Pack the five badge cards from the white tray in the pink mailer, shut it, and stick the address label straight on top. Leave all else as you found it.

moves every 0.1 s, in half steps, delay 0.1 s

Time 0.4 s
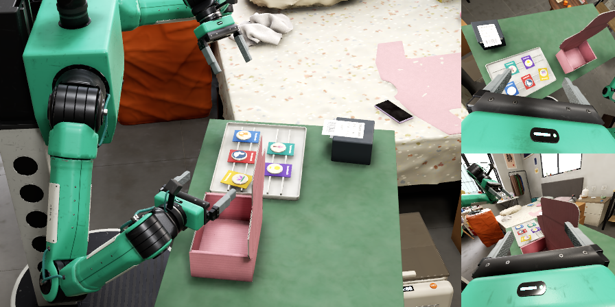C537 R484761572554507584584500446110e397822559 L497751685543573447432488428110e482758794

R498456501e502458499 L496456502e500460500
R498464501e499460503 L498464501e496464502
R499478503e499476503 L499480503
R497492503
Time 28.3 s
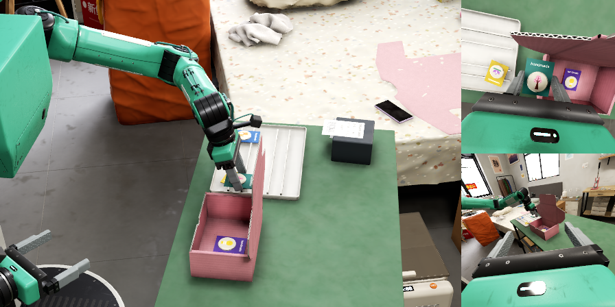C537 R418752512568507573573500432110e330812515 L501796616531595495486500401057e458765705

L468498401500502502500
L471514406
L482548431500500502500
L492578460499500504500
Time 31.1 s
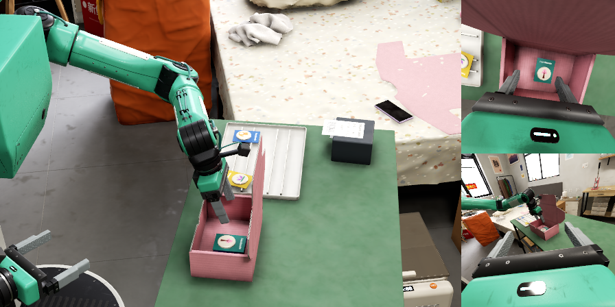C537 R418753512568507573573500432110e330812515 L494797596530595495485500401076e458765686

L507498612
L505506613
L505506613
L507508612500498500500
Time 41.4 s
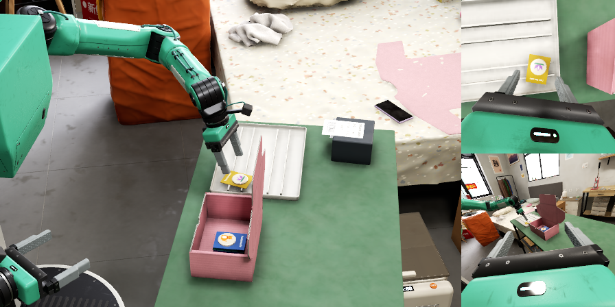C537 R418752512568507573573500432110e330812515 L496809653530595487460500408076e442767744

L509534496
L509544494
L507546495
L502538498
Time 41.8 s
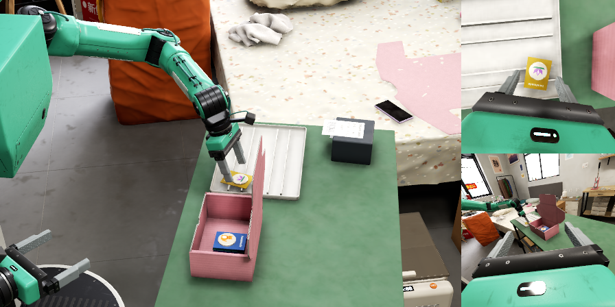C537 R418752512568507573573500432110e330812515 L499816652530595487460500408076e442770743

L502526498
L500514500
hold
hold
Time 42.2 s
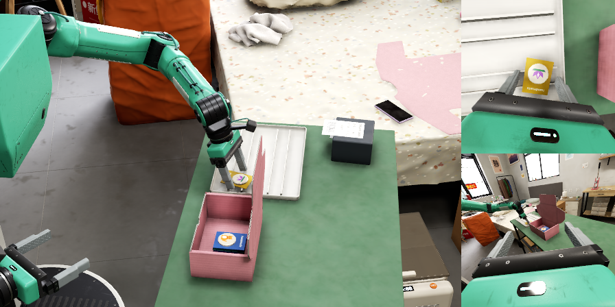C537 R418752512568507573573500432110e330812515 L499820652530595487460500408075e441772742

L500508502502500500477
hold
hold
hold
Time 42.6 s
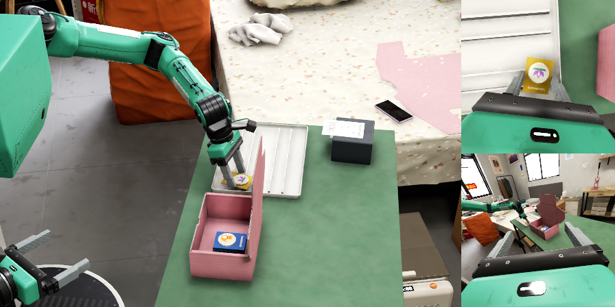C537 R418752512568507573573500432110e330812515 L499820651530595486460499408057e441772742

hold
L499508504502500500494
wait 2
L495478505502500500490
L491446504
L490414498500498498500
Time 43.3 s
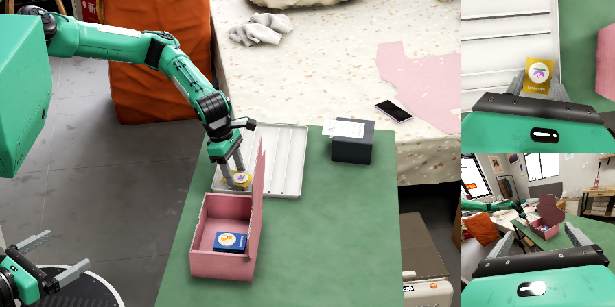C537 R419752512568507573573500432110e330812515 L499815652529595487460500408057e442770742

L491404486
L499420455500494500500
L508446424502490502500
L504470405502488502500
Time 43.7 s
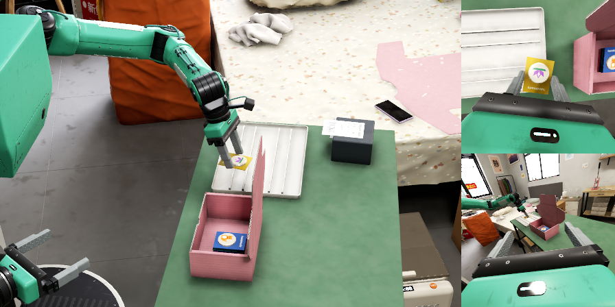C537 R418752512568507573573500432110e330812515 L498800645530595488463500407057e447765739

L495482397500488500500
L489486398500488498500
L485488399500488498500
L483490398498488500500
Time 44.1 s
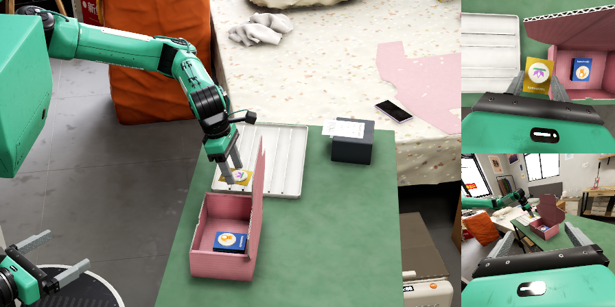C537 R418752512568507573573500432110e330812515 L498796622530595492472500404057e456764717

L483490398498488500500
L483492398500488500500
L484502401500488500500
L489532418500490502500
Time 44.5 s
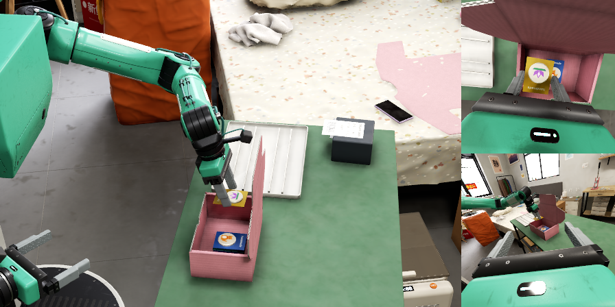C537 R418752512568507573573500432110e330812515 L495795599530595494481500402057e459763694

L496562442500494502500
L502576470500498502500
L504576491499500504500
L504560501
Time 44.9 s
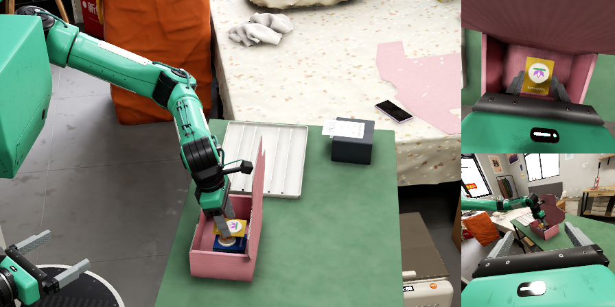C537 R418752512568507573573500432110e330812515 L494809588528596496485501401057e457767680

L500540502
L500518502
hold
L499502504
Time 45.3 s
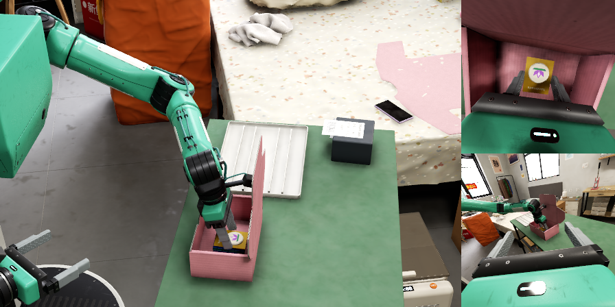C537 R418752512568507573573500432110e330812515 L495816588527596496485500401057e455771679

hold
L499502504500500500519
hold
hold
hold
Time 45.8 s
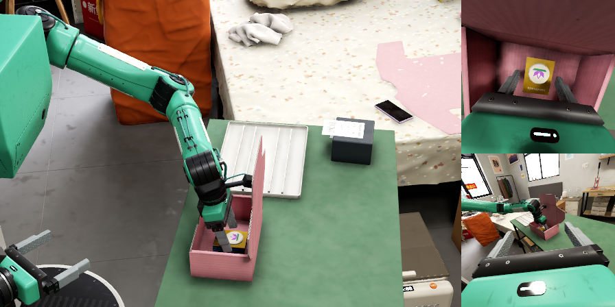C537 R418753512568507573573500432110e330812515 L495816588527596496485500401076e455771679

L498496502
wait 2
R523502515494502507470 L497478505500502500504
R549508529489506514500 L496458507500504498500
R567510541485508521500 L496440509498506498500
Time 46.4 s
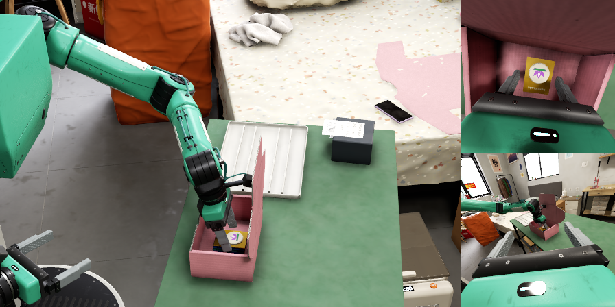C537 R422753514568512572573501431089e331810512 L495813588527596496484500401080e456769680

R580512546482510525500 L494430511498508498500
R586512549480510526500 L495422515498512498500
R586514549480510526500 L498422520499514496500
R586514549480512526500 L498424528498516498500
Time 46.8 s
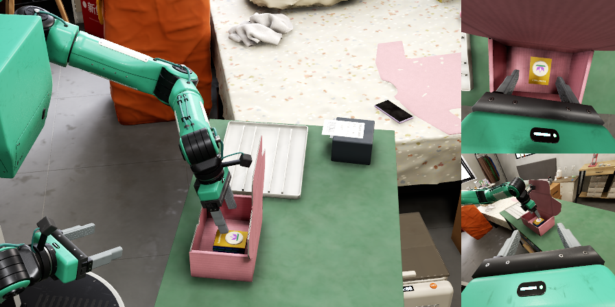C537 R437756522569531566568504427080e334802502 L494800590529595493478500402080e458764683

R586512549480512526500e567418424 L503428535500518498500
R582510546480510526500e580412431 L506434540500520498500
R579512543482510525500e589416445 L509440545498520498500e507480542
R573512540483510523500e602440471 L511446545498522498500
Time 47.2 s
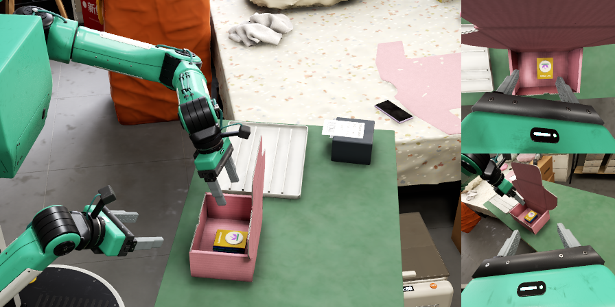C537 R456760532564554555562506422080e348785486 L494785597530595489465500406080e461757691

R570510537483510521500e618472501 L511450545498522498500
R574508538483510523500e633486520 L520452543498522500500
R578510545482510525500 L536458544500524500500
R582510548480510526500 L550464543500524500500
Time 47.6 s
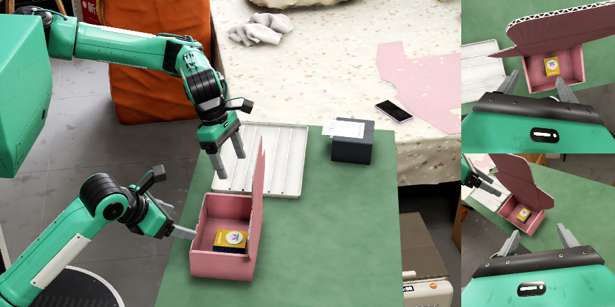C537 R472763541556571543555506417080e373776484 L498774606529594483450500414080e462753701

R584510548480512526500 L556474534500520500500
R582510548480512526500 L554484526500516500500
R578512545480510526500 L541490519500514500500
R569514543481508523500 L526492514
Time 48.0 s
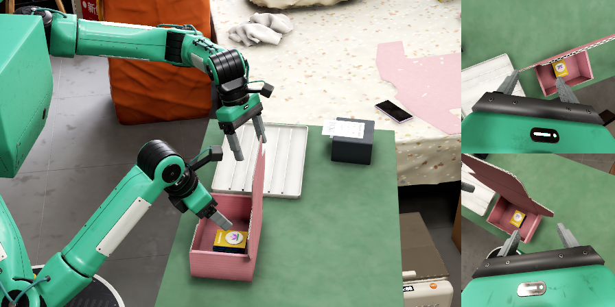C537 R491766551543586527548504412080e402771496 L509768614526594479437500423080e462748706

R552514535486506518500 L511496506498502498500
R532512523491506512500e544480534
Re519488514 L496498501
R500498502498500500500
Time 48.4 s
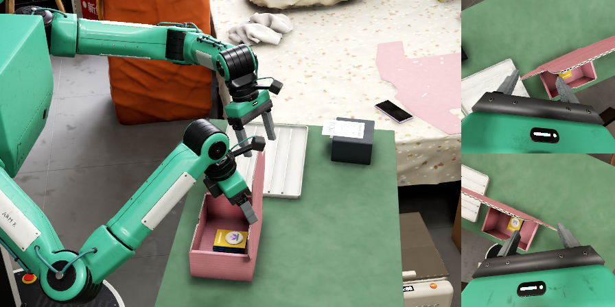C537 R503769558531594515543501410080e418765507 L513768615526594477434500425080e462748707

hold
hold
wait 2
R497496503
L496498499
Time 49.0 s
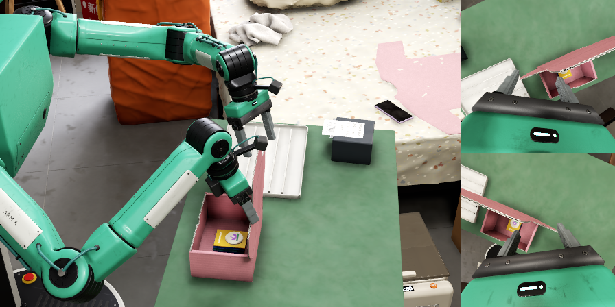C537 R503770558531594515543500410080e418765507 L513768615526594477434500425080e462748707

hold
hold
hold
R503520503 L502518498
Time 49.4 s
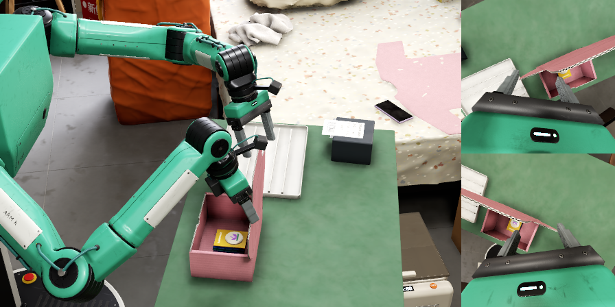C537 R503769558531594515543500410080e419764507 L513768615526594477434500425080e462748707

R509540506 L508540493
R513550507 L512550490
R513546507500502500500 L512544490500498500500
R507538506500512500500 L504532491500488500500
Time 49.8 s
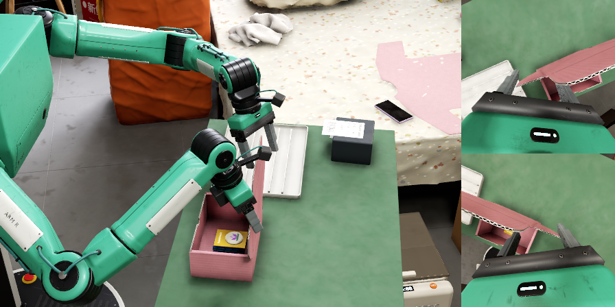C537 R506779559531594515542500409080e417768508 L516777613526594478434500424080e461752705

R501524506500522500500 L497518493500476500500
R496508507500530500500 L491506496500468500500
R492502509500534500500 L488500498500464498500
R488498510500538500500 L488498499500462498500
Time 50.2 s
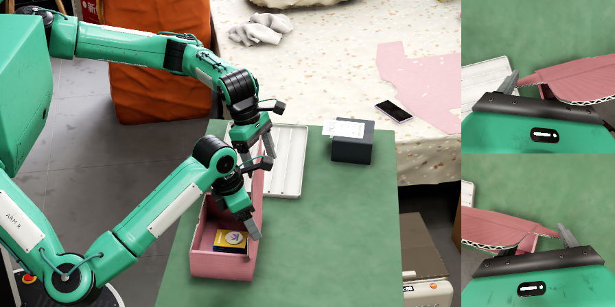C537 R506783560533594509526500403080e417770509 L515780612529594483450500414080e461753703

R486498509500538500500 L486498499500462500500
R487498512500538500500e507494504 L484498497500462500500
R487498512500538500500e510484500 L485496495500462500500
R487498512500538500500e511476496 L483496492500464500500
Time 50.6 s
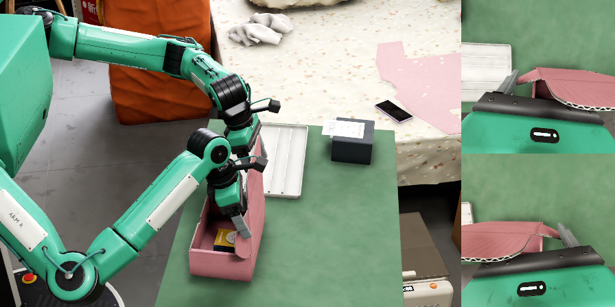C537 R503783562534594499497500400080e418771511 L512780611533594492476500403080e461754699

R485496513500536498500e511468494 L483496494500464498500
R487496512500530498500e509470494 L486496497500470498500
R490496508500522500500e510482502 L490496498500478500500
R495498505500512500500 L494498499500488500500
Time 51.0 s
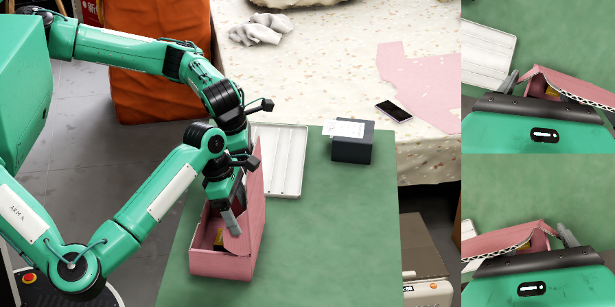C537 R501783564533594491473500404080e420765509 L509780610535594500499500400080e462754695

hold
R498498502500502500500
hold
R498498502502500502460 L498498502500500502460
R495498503503498507460e506490501 L496498501498504508460
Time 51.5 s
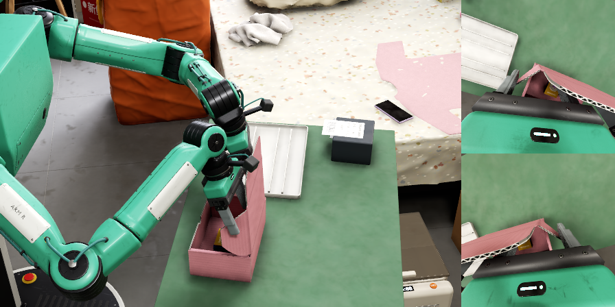C537 R500783564533594489470500405080e421764509 L509780609534594501503500400080e462754693

R493498503504496511460 L495500503499508512460
R491500502505492517463e511474498 L495500503502514519463
R489500504505490524500e515460497 L495502503503518525500
R489498502507490526500e515456497 L496500501501518525500
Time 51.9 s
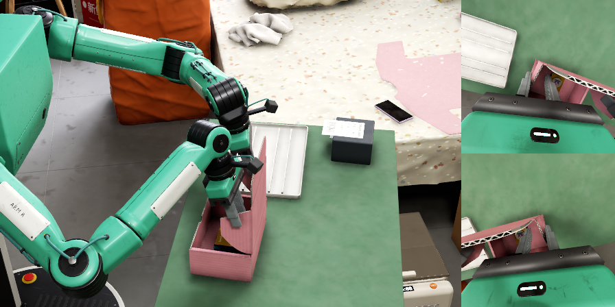C537 R499783564525597493474500404020e422761509 L508780610526597500496501400020e462754693

R487498501507492524500e513464499 L493498503501518523500e502484488
R490496500505494517500e510472502 L493496505502514519500e506476493
R492496500503494513500e508478502 L495496503501510515500
hold
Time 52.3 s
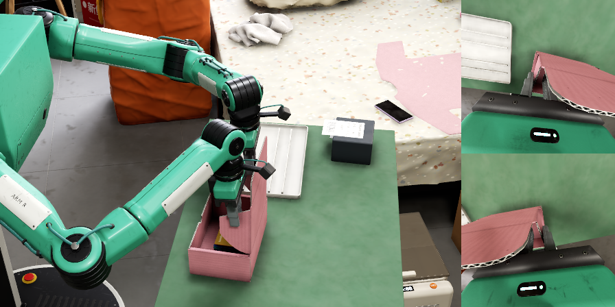C537 R497783564508600498480500402020e424753508 L508780610508600499483501401020e462751691

L498498502500502502500e500494498
R497498503
hold
R497498503500500500480 L498498502500500500480
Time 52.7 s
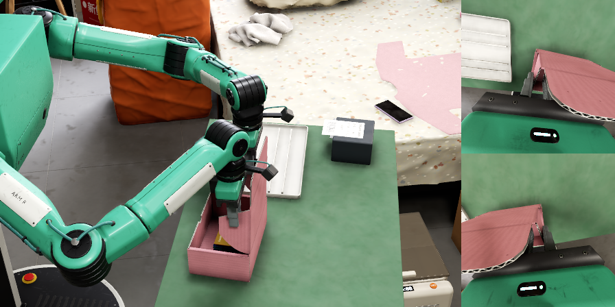C537 R497783564505600499481500402020e424751508 L508780610505600499481500402020e463749690

hold
hold
R499496506
hold
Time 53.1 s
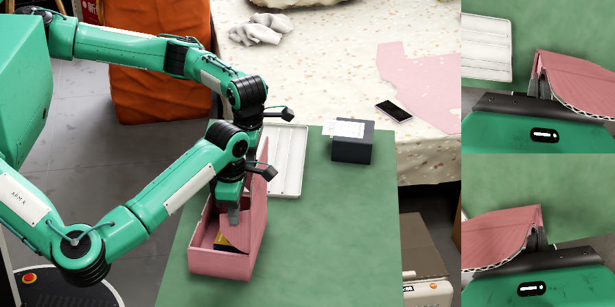C537 R497783564505600499481500402002e424752507 L508780611505600499481500402002e463749691

hold
R490502508498498489500 L486502499496502489500
R481506510496498479500 L477506501494502478500
R473510513494498472500 L471510504494502472500
R471514512493498468500 L469514504493502468500
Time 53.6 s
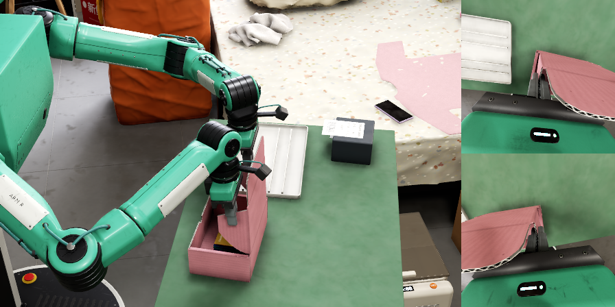C537 R495784564513599497481500402002e421753505 L506781611513599498482500402002e462751695

R469520512493498464500 L469520504493502464500
R471522512493498464500 L469520504493502464500
R471526512493498466500 L469524502493502466500
R473530511493498466500 L473526502493502466500
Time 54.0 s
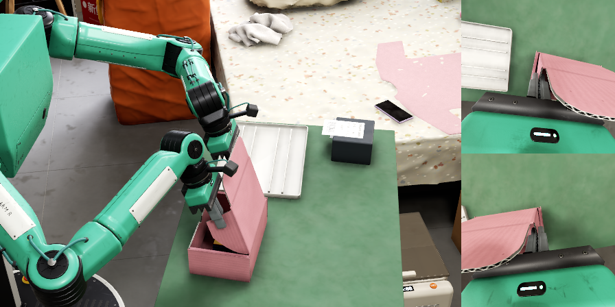C537 R489788565539592492480500402002e413757498 L500785612539592492482500402002e460757705

R475532511494498468500 L475528503495502466500
R478534510494498468500 L475530501495502466500
R479538510494498470500 L480532500494502468500
R482538508496498472500 L482532498496502471500
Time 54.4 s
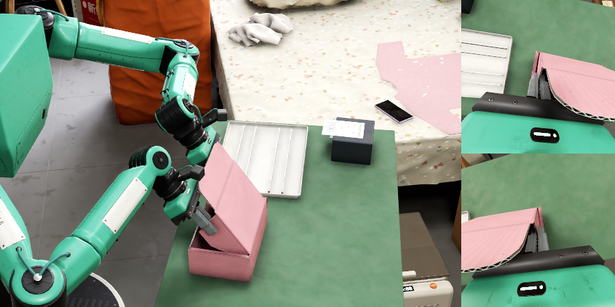C537 R485793566563576487480500402002e404763493 L495791613563577488481499402002e457763712

R486530509497498483500 L486526499496502479500
R491522512498496491500e503488497 L490518498499502487500
R494520511499496496500e529426488 L493512496500502492500
R492516507500496500500e531420490 L493508494501502496500
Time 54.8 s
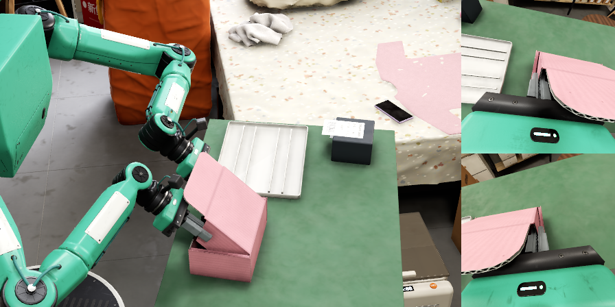C537 R482798567577562484480500402002e400766492 L493796614576563485481499402002e455768714

R495512505e515458495
Re506490501
hold
R497510505503498507523 L497502495503502505540
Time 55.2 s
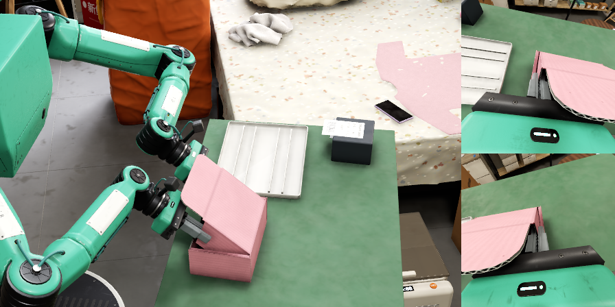C537 R482799567579559484480500402002e403756490 L493797614578560484481499402002e454769714

L497502495503502503540
R497506503 L498500498502500502540
L498496502500500502540
L495496503500500500540
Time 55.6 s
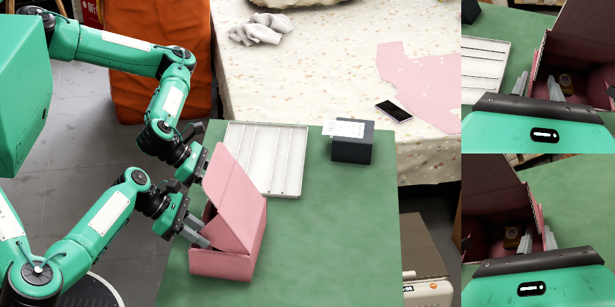C537 R482800567578561485481500402025e403756490 L493797613578561485481500402050e455769714

L497498504500500500539
hold
hold
L498498502
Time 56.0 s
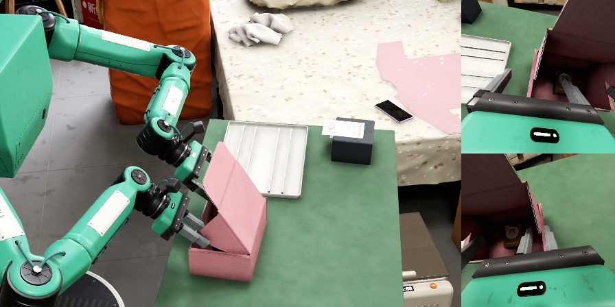C537 R482800567577562485481500402025e403756490 L492797613577562485481500402110e455769714

R482486506500500502500 L484486507502500502500
R460468514501502506500 L467468513501500504500
R445452519498496510500 L455456529501502513500
R438444524493486513500e504464493 L453454547502502519500
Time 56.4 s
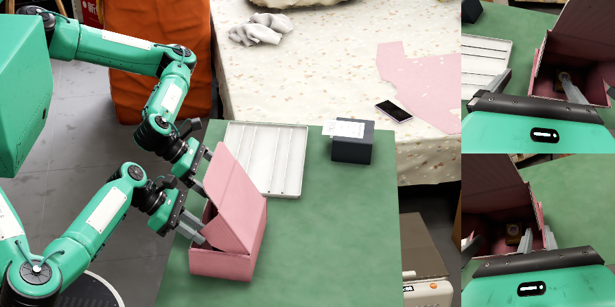C537 R478797568576563485481500402025e403755490 L489794614576563485481500402110e455767715

R450448526491478512500e504458493 L477470569500502527500
R466462524488472510500 L508494586497502532500
R479470522486468509500 L533508587496502536500
R483474523486466509500 L545512577496502536500
